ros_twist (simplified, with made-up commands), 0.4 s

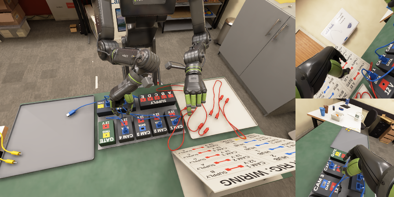R 574 -198 138, 37 -3 -93, -4 -100 1, 13, tips 15 27 125, 15 66 125, 6 43 74, -10 41 66, -21 39 60. L 627 55 166, 66 -5 -75, -67 41 -61, 12, tips 15 -27 124, 15 -66 125, 6 -43 74, -10 -41 66, -21 -39 59. Base. Camera 847 -177 625, -54 15 -82, 20 98 5

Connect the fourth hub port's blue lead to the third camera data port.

right_twist: {linear: {x: 0.037, y: -0.057, z: -0.013}, angular: {x: -0.01, y: 0.17, z: 0.31}}
right_gripper: {position: 0.013}
right_thumb: {thumb_x: 0.000, thumb_y: 0.000, thumb_z: 0.000}
right_index: {index_x: 0.000, index_y: 0.000, index_z: 0.000}
right_middle: {middle_x: 0.000, middle_y: 0.000, middle_z: 0.000}
right_ring: {ring_x: 0.000, ring_y: 0.000, ring_z: 0.000}
right_little: {little_x: 0.000, little_y: 0.000, little_z: 0.000}
left_twist: {linear: {x: 0.000, y: 0.000, z: 0.000}, angular: {x: 0.00, y: 0.00, z: 0.00}}
left_gripper: {position: 0.013}
left_thumb: {thumb_x: 0.000, thumb_y: 0.000, thumb_z: 0.000}
left_index: {index_x: 0.000, index_y: 0.000, index_z: 0.000}
left_middle: {middle_x: 0.000, middle_y: 0.000, middle_z: 0.000}
left_ring: {ring_x: 0.000, ring_y: 0.000, ring_z: 0.000}
left_little: {little_x: 0.000, little_y: 0.000, little_z: 0.000}
cmd_vel: {linear: {x: 0.000, y: 0.000}, angular: {z: 0.000}}
